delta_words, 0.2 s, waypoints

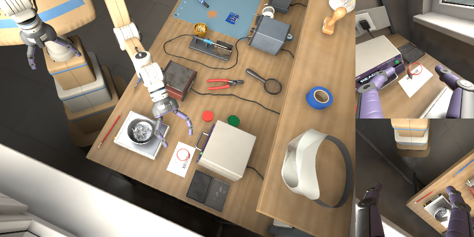R -388 634 481, 0 100 0, 92 0 38, 126, tips 0 -74 146, 0 74 147. L 29 747 245, 40 50 -77, -89 0 -46, 82, tips 0 50 146, 0 -49 147. Camera 890, 4 92 39, 100 -4 0

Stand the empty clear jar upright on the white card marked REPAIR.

R right 0 tipaway 0 L left 8 up 18 away 16 tipaway 0 open 4t500501500i500498500
